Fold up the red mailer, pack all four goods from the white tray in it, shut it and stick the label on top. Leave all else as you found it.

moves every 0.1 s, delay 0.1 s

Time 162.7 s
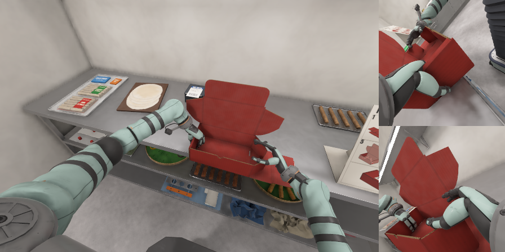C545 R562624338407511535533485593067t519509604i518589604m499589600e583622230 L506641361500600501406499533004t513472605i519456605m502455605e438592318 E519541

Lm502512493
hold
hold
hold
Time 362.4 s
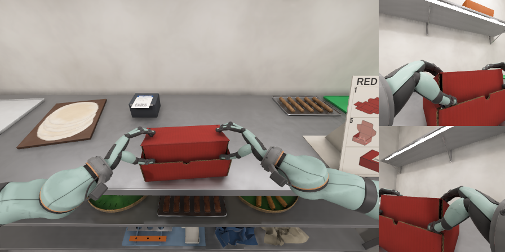C538 R523576327413545521494449586064t511503604i518579605m505580603e623563258 L474577324582546534507551414064t513497605i518420605m507421603e374554258 E500524

R500496490482501491500 L501496489480499506500m501491500
R501500488488500486500 L502500488486500512500m497499503
R500503487494499479500 L503503488491502519500m495504503
R499504488498497474500 L503504488495503525500m496506502
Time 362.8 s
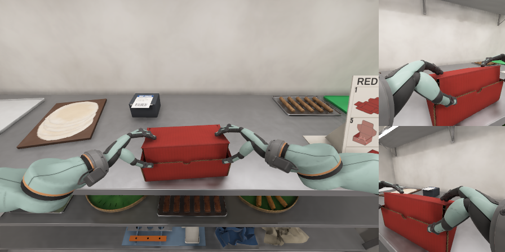C538 R523577322425565511486468594068t510501604i518579605m506584603e621539261 L475577319572565522500532405067t512497605i518420605m506415604e376542260 E500524

R498504488499496472500 L504504488495504527500m495510502
R497504488499497473500 L505504489494504526500m495515502
R498504491500497476500m500498500e475463510 L505505490496503524500m495516501
R498505492500497480500e478471509 L504507492497502520500m498516500
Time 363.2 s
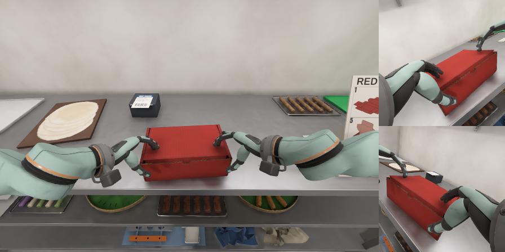C538 R523580318451587508472476593066t510501604i518579605m505580603e615524263 L475580315547587515486524404063t512497605i518420605m501422606e381533264 E500524

R498507494501499487500e485486509 L503508495498501512500m501509499
R498506496501501493500 L502506497500500506500m505499499
R498503498 L501506497m508490499
Lm509484498
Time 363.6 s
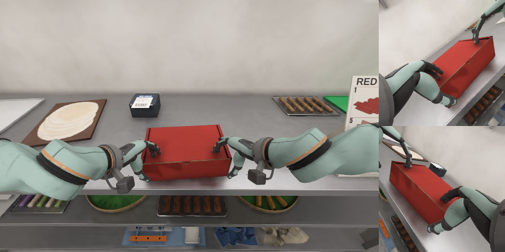C538 R523584317466594509468480592066t510501604i518579605m505580603e609516267 L475583314532594515481521404061t512497605i518420605m503427604e386530270 E500524

R500500500 Lm511481498
Lm506482497
Lm498495501
Lm493508502
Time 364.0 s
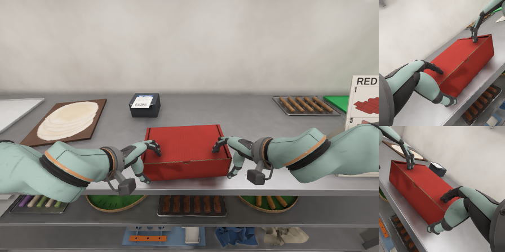C538 R523584317466594509468480592066t510501604i518579605m506579603e608516267 L476584313532594513481520404071t512497605i518420605m512407602e386530270 E500524

Lm492512503
L501498499m495510502
L500499499m495515501
L499500499m495519500
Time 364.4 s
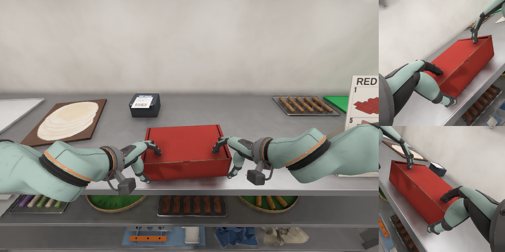C538 R523584317466594509468480592066t510501604i518579605m506580603e608516267 L476584313532594514481521404068t512497605i518420605m505414605e386530270 E500524

Lm495520499
L499502499m497520498
Lm499517499
R499499500t502502500i500498500m498497502 Li500502500m502506501
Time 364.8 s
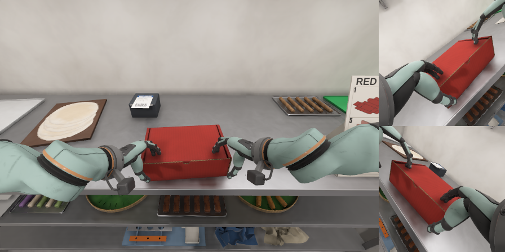C538 R523584317466594509467480592066t510501604i518579605m506580603e608516267 L476583314532594515481522404062t512497605i518420605m500426604e386530270 E500524

R500487500t502505500i500495500m497493502 L499491499t500495499i500508500m503505501
R501470501t502505500i500494500 L498474499t500490500i500513500m503510501e500482491
R508461507502502504500t501506500i500495500m499494501 L490462505501498497500t500489499i500513500m501505500
R519462514503505508500t501505500i500495500m500495500 L478461511504495492500t500490500i500511500m500505500
